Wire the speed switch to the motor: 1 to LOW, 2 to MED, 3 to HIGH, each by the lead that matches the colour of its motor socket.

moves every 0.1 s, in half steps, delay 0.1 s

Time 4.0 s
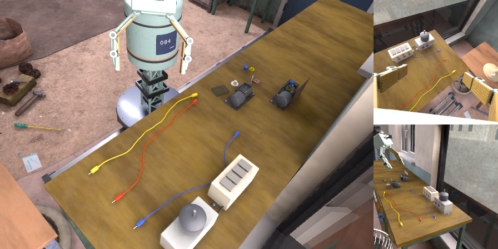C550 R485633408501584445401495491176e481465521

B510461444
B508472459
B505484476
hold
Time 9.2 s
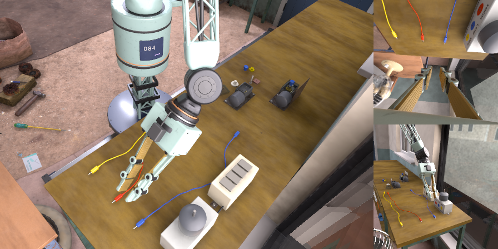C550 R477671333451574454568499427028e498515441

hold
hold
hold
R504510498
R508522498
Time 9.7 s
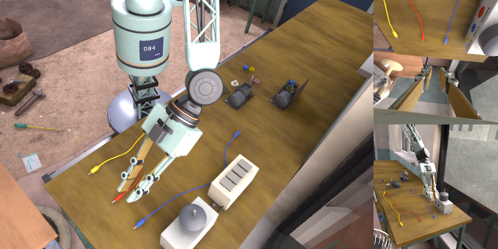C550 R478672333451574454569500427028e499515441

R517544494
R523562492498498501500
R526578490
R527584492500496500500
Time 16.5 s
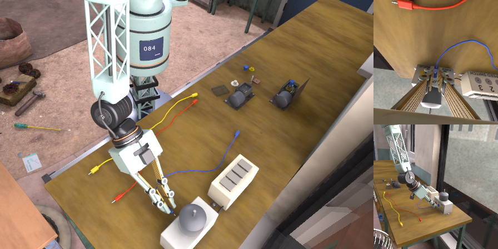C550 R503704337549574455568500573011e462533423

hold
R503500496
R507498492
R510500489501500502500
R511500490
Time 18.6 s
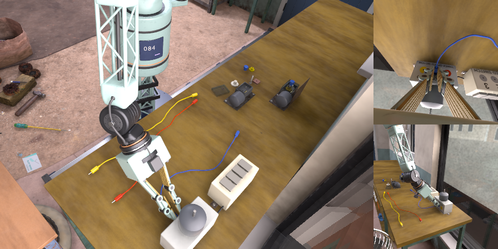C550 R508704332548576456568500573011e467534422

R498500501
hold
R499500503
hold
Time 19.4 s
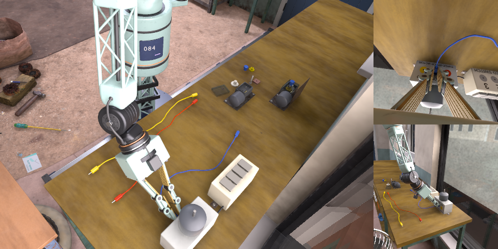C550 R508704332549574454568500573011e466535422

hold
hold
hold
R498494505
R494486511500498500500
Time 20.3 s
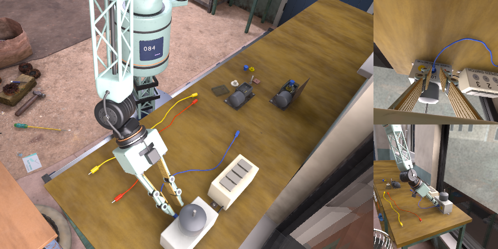C550 R507701336551574456565501576028e464531425

R544482570503460501500
R548486570502460499500
R551488571504460498500
R553492570504458498500
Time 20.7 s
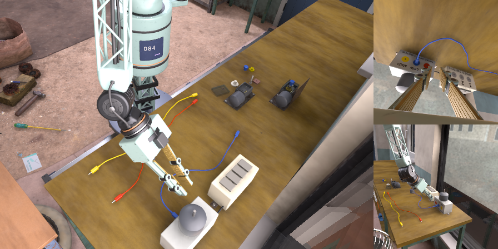C550 R514696350559575469544502590028e465526428

R554494570504458498500
R554494570502460499500
R556496569503460501500
R559496570503458501500
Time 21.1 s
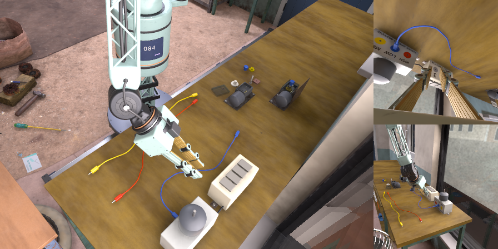C550 R526694366565575489515502599028e469525429

R557498566504458498500
R557498566504460498500
R557500566502460499500
R558500568502460499500
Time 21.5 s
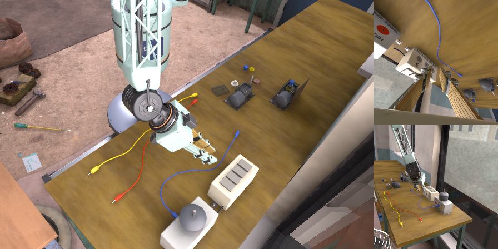C550 R538693380565576508487501599028e478525429

R557502566502460499500
R556504564502460499500
R556504562503462501500
R553506561503462501500
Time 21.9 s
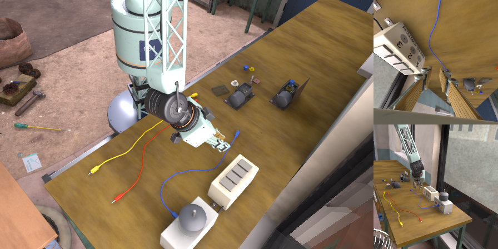C550 R550693394560576525460501592028e489526430

R553506561502460499500
R550508560502460499500
R549510559502462499500
R548514555500462500500
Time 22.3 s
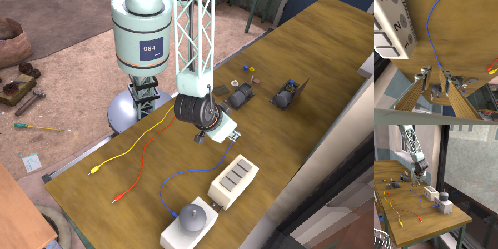C550 R560695406551576540439500579028e502529431

R542518551500464500500
R536520545502464499500
R526520532502470499500
R515520517500478500500
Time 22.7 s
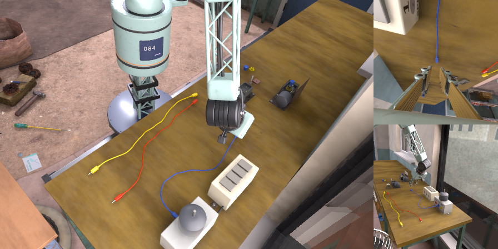C550 R570698418537576553418500557028e516534432

R504512509500488500500
R501504502
hold
hold
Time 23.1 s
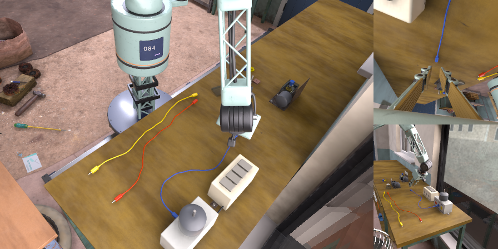C550 R572701420530576557412500547028e520538432

hold
hold
R500514500
R501528497
R501546497
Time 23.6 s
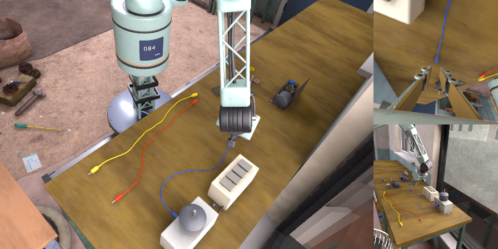C550 R572703420531576557412500548028e520538431

R499554498
R499546498
R501530497
R502512499
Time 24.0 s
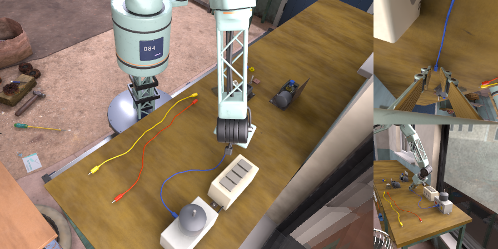C550 R572712420531576558412500548028e522547427

hold
hold
R498500501500500500490
R500500500500500500472
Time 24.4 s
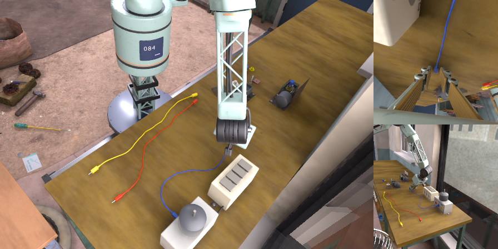C550 R572713420531576557412500548028e522547427

hold
hold
hold
hold
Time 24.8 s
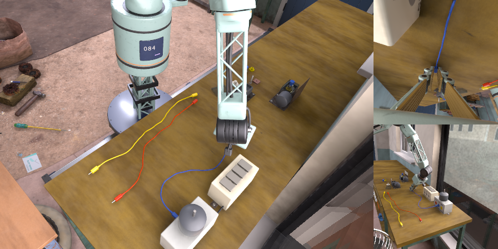C550 R572713420531576557412500548011e522547427

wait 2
R497490499500504500500
R497478499500508500500
R493462494500518500500
R487454491500526500500
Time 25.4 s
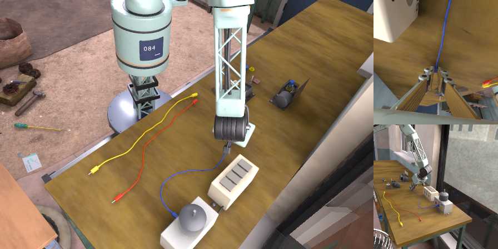C550 R572711420533576556414500551011e521545428

R481456487500534500500
R480466485499538498500
R479476483502536499500
R478480482502536499500
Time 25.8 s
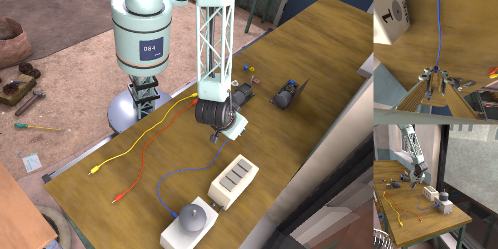C550 R568702417546576545430501571011e512534431

R478486481502536499500
R476486482500536500500
R476490482500536500500
R478492481500536500500
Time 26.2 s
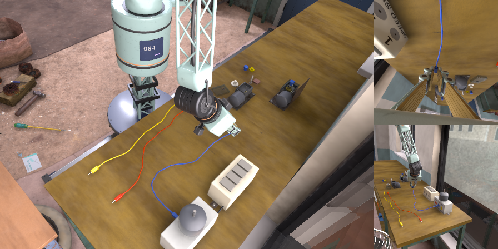C550 R563699413557576532451500587011e503528432

R477494480498538501500
R477496480499538503500
R478496481501536502500
R479498479500536500500
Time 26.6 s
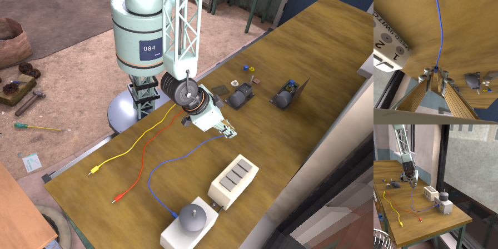C550 R559698409563576515477500597011e496523434

R479500479500536500500
R479500479498538501500
R481502478498538501500
R481502478498538501500
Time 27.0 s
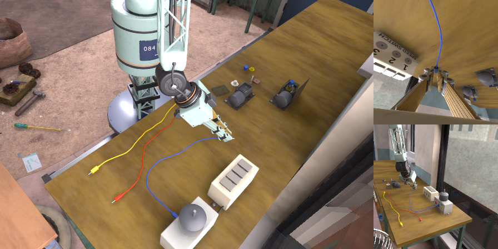C550 R555698405565576500500500600011e493520435

R482504475501538502500
R482506475501536502500
R484508474498538501500
R486510474498538501500
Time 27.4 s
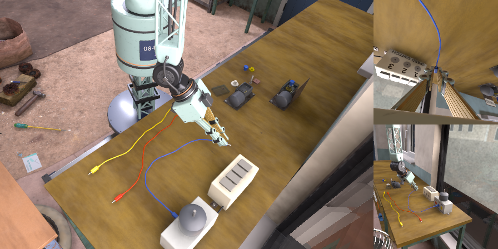C550 R550699399562576481530499595011e493519436

R489510472498538501500
R490512469499538503500
R496514467499538503500
R502516466499536503500
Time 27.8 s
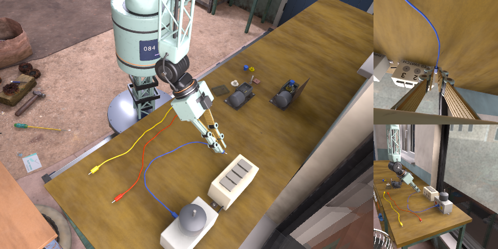C550 R548701394556576467552499586011e497520436

R509516472498526501500
R512512479498516501500
hold
hold
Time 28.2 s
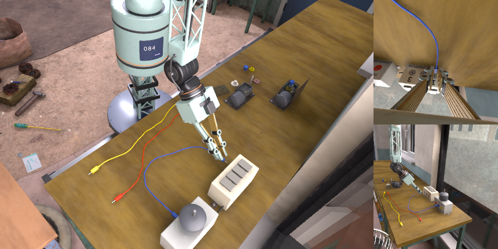C550 R549704388549576457567500574011e504523436

hold
R502500499500500500500
hold
hold
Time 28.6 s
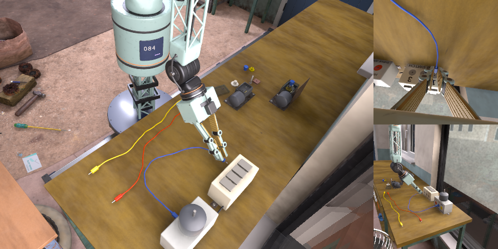C550 R549704388548576456568500574011e505523437

R504500498
R506500493
R508500489
R510498489
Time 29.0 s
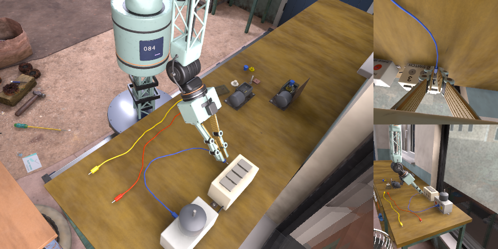C550 R550704387548576456568500574011e505523437

R511498490500502500500
R511500490
R509500491
R509500491
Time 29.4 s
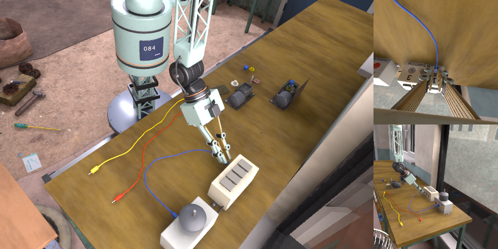C550 R553704385547576456568500573011e507523437

R510498489
R512500488
R514500487
R514500487
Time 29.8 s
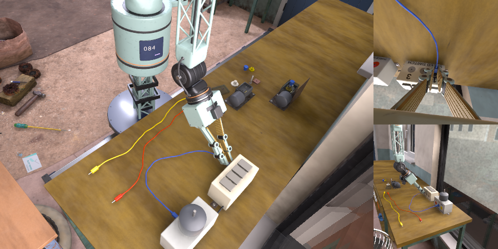C550 R554704383547577456568500573011e508523437

R515500484
R518500483
R518500483
hold
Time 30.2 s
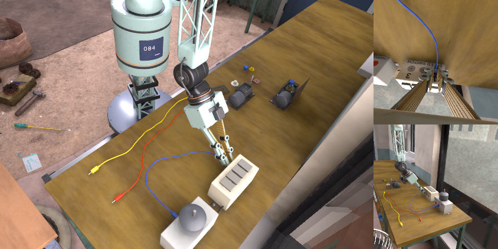C550 R555704382546578457568500573011e509522438

hold
R507500492
R503500496
R500500500
R497500504
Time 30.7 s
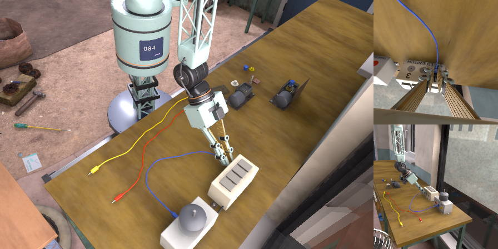C550 R555704383547577456568500573011e509523438

hold
hold
R499500503500500500517
hold
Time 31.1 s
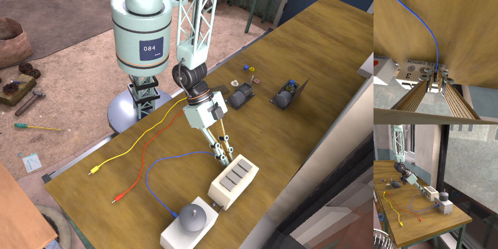C550 R555704383548576455568500573011e508523437

hold
hold
R498498501
hold
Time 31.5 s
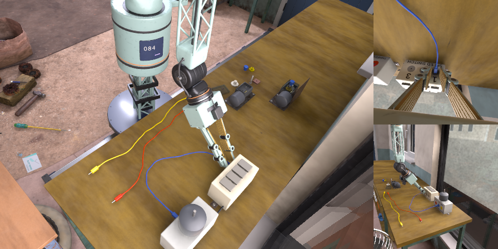C550 R554704383548576455568500573028e508523437

R495494503
R487488506500502500500
R469478505500508500500
R450470501500518500500
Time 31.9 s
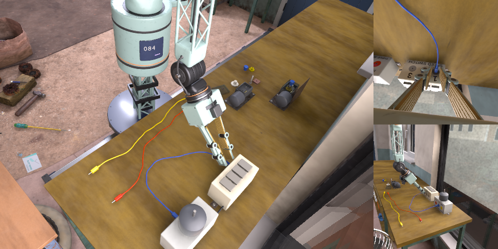C550 R552702384547576455569500572028e507522438

R430470493500528500500
R422472484500536500500
R418480476500540500500
R418484470498540501500
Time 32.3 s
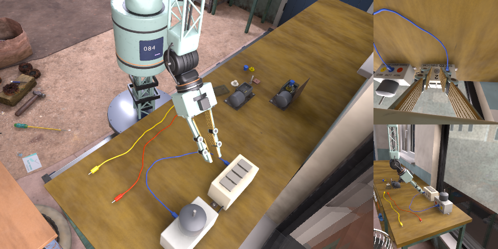C550 R538697382538576446582499557028e502516441

R417488468499542503500
R420492466499542503500
R421492464499542503500
R421494462499542503500
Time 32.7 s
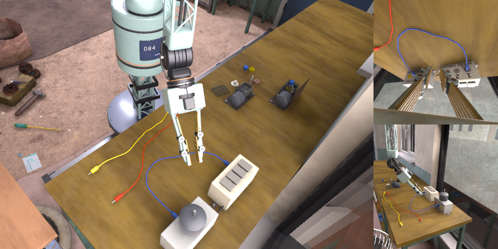C550 R521694375522575438595498532028e499513442

R421496462499542503500
R421498464497542504500
R421498464497542504500
R425500462497542504500
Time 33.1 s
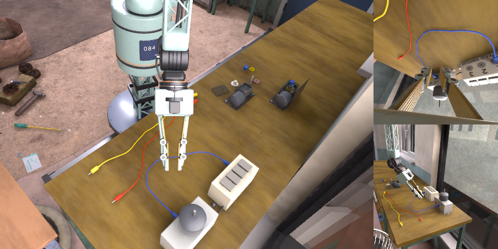C550 R504693368504575434600498504028e496513442

R425502462500544504500
R426506464500544504500
R427506466499542503500
R429508467497542504500
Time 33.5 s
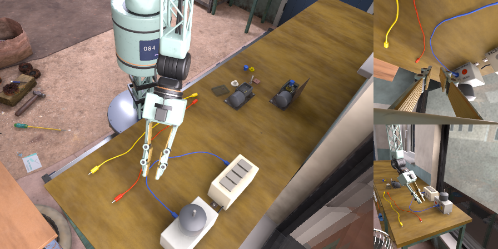C550 R488694360484575436597499475028e495514440

R429510467497542504500
R432514468500542504500
R435516470500542504500
R446522474499540503500
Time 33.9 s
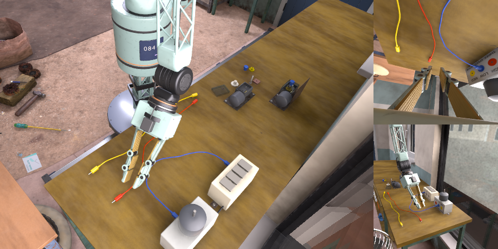C550 R475695354469575442588499452028e494519436

R461524483497534504500
R476522491499524503500
R492514497499514503500
R497506499
